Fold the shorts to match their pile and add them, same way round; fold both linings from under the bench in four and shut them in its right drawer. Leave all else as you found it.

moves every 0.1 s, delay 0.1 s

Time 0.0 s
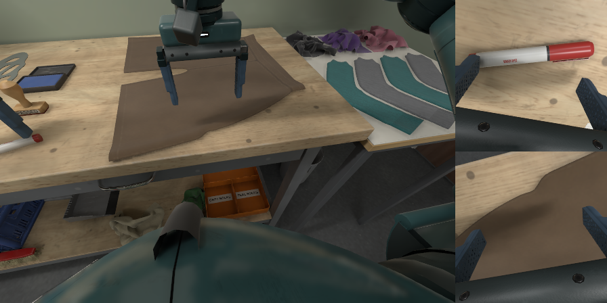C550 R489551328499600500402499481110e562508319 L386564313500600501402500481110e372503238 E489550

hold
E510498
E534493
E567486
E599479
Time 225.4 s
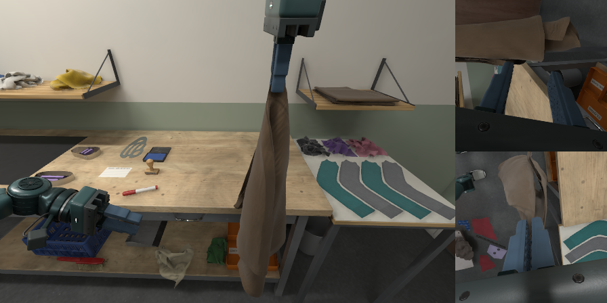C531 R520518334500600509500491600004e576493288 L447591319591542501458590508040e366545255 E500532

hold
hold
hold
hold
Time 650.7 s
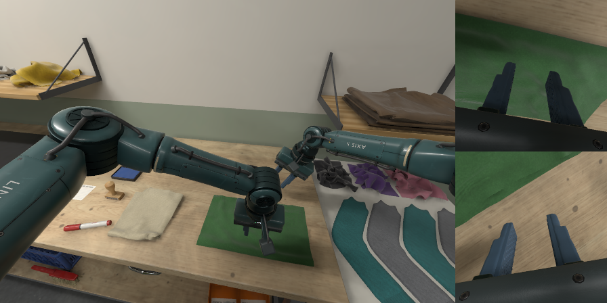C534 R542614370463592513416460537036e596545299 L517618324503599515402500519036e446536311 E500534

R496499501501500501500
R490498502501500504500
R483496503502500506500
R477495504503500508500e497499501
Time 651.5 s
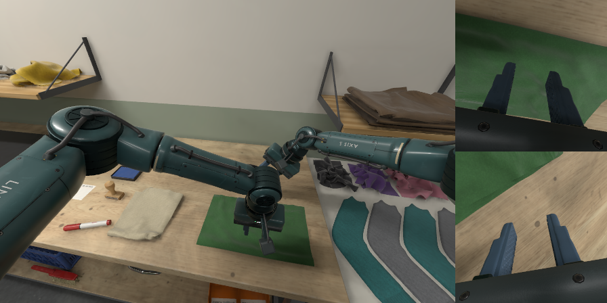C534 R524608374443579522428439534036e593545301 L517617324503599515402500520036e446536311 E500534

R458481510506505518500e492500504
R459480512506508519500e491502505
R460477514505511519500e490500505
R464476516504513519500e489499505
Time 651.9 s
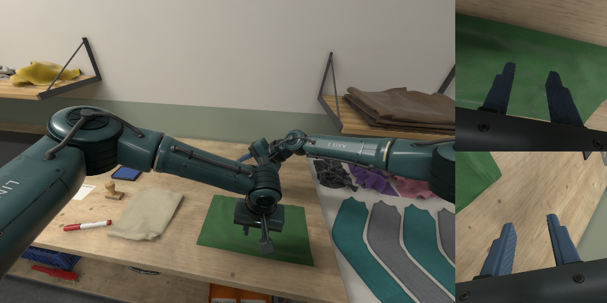C534 R506600380427559535452419534036e588545303 L517618324503599515402500519036e446536311 E500534

R469476519504516519500e489501505
R476478521503519518500e488500505
R483483522501521516500
R490489522499524514500
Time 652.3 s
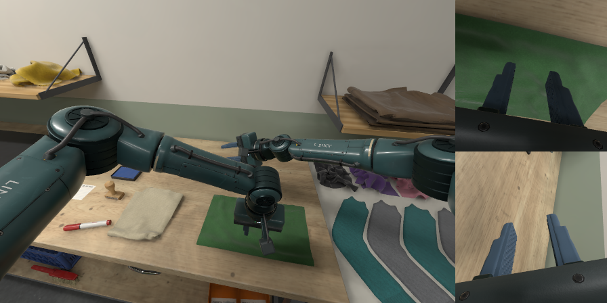C534 R496592387426539554481410539036e584546305 L517618324503599516402500520036e446537311 E500534

R498500519496526511500e486501505
R505506517494528508500e485500505
R513516512491530504500e484500505
R519522505489530500500e485499504
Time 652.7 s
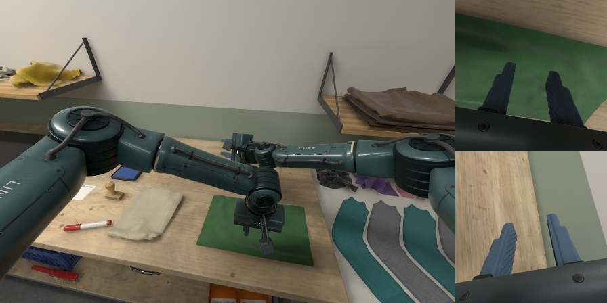C534 R496593396451536580515413548036e576545308 L517618324503599516402500520036e446536311 E500534

R527530499485531499500e485499504
R534528498482532503500e490499502
R539525499480533509500e494498501
R540521497480533513500e497498501
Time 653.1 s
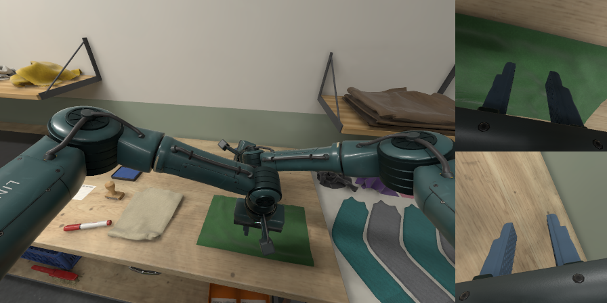C534 R510605395487556582544429556036e572545309 L517618324503599516402500519036e446536311 E500534

R537520493480533514500e497496501
R531519487480532514500e497497501
R525518482480531513500e498498500
R520516478481529512500e497497501
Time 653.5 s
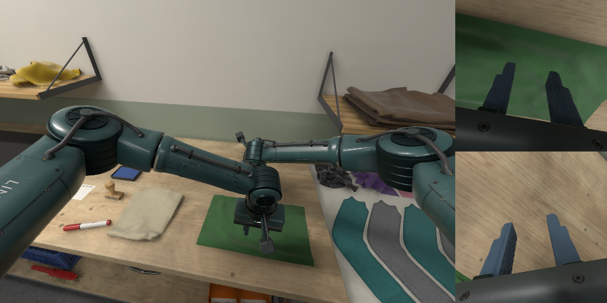C534 R524613390508578562580458542036e571543309 L517618324503599516402500520036e446536311 E500534

R515513476481527511500e497496501
R510510475481525511500e498497501
R505508474482523510500e498499501
R501506474484520509500e498498500 Le500499500
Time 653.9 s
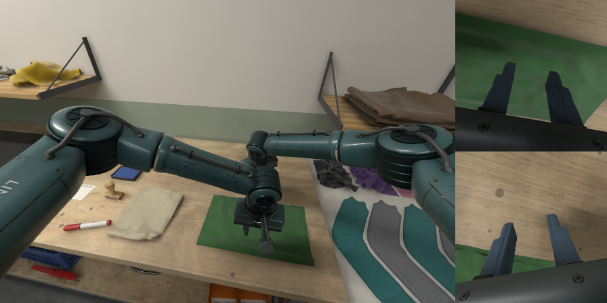C534 R529618379512593534597482516036e570542309 L517618324503599516402500520036e446536311 E500534

R498504475484518508500e498498501
R497501478485516507500e498499501
R496500480487514506500e498499500 Le500501500
R495498482489512505500e499499500
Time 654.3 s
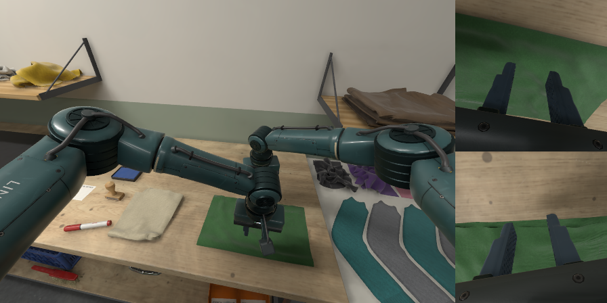C534 R527619369506599510600495495036e570542310 L517618324503599516402500519036e446536311 E500534

R495497485490510505500e499499500
R495497488491508504500e498499500
R496498491493506503500e499499499
R497498493496504502500
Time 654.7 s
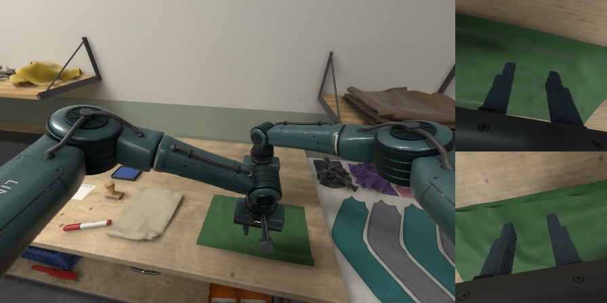C534 R525618364500600497598499482036e569541310 L517618324503599516402500520036e446536311 E500534

R499499496498502501500
L500500500
hold
hold
R499506499500500500520 L499505500500500500520
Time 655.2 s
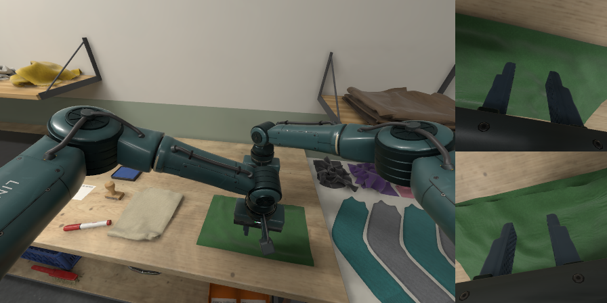C534 R525617363499600495598500481036e570541310 L517618324503599516402500520036e446536311 E500534

R499511498 L499511500
R499513498 L500513500
R500513499 L500513499
R500513498 L499513500
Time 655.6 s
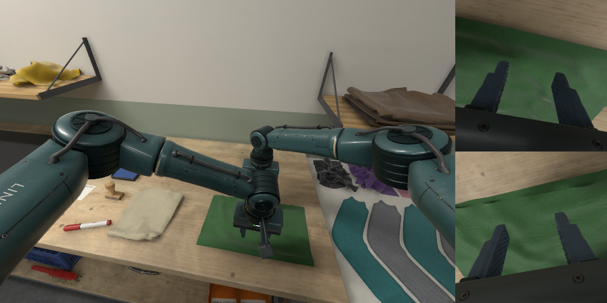C534 R524622362499600495598500481056e569544310 L517622324503599515402500520056e447539311 E500534

R499513498 L499513500
R499513498 L500512500
R499512499 L500511499
R500508499 L500508499
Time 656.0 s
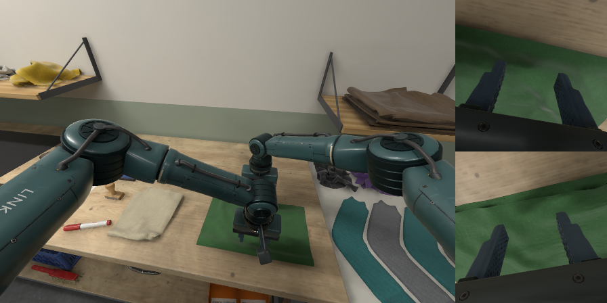C534 R524627361499600495598500481056e568547310 L517628324503599515402500519056e448542311 E500534

hold
hold
hold
R500504500 L500504500
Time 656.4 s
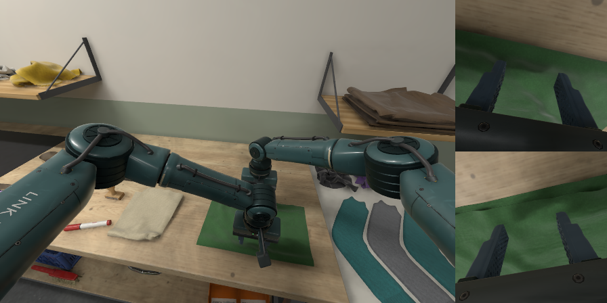C534 R524629361499600495598500481056e568548310 L517629323503599515402500519056e448543311 E500534

R500509500 L500509500
R499512500499500500500e494504500 L500512500e503505499
R499512500 L500511501e504502500
R500509500 L500508500e502503499
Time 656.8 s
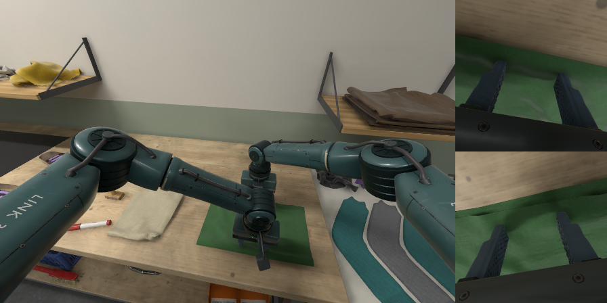C534 R524632361499600494598500480056e567549310 L517632324503599516402500520056e449544311 E500534

R501506500 L500505500
R500504500 L500504500
R499507499 L500506500
L500503500
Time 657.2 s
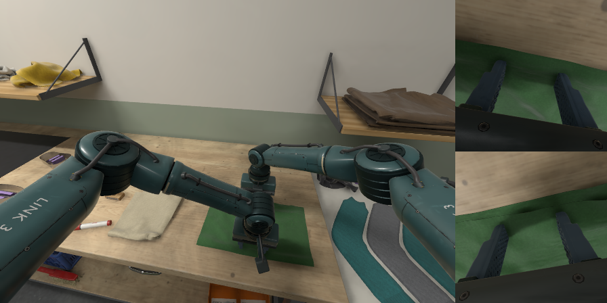C534 R524635362499600495598500480055e566551310 L517636324503599516402500519055e449547311 E500534

hold
hold
R500503499500500500493 L500503500500500500493
R500503499500500500490 L500503500500500501490
R501502499499500499490 L499503500499500501490
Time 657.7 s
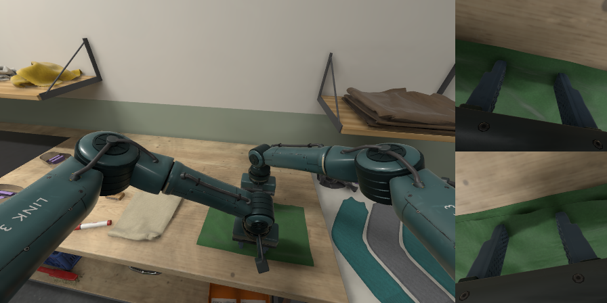C534 R524635362498600495598501480046e566551310 L517636324504599516402501520047e449547311 E500534

hold
hold
hold
R501502500500500500494 L499502500500500501492
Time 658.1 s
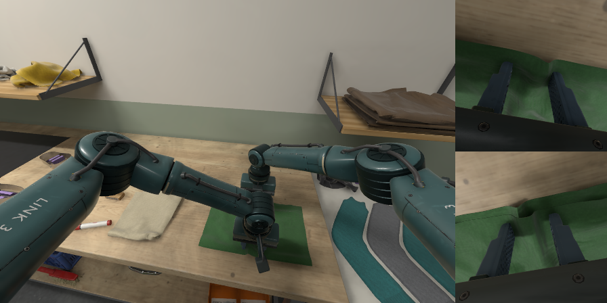C534 R524635362499600495598500481041e566551310 L517636324504599515402501520042e449547311 E500534

hold
hold
hold
R501502500499500499493 L499502501500500501493
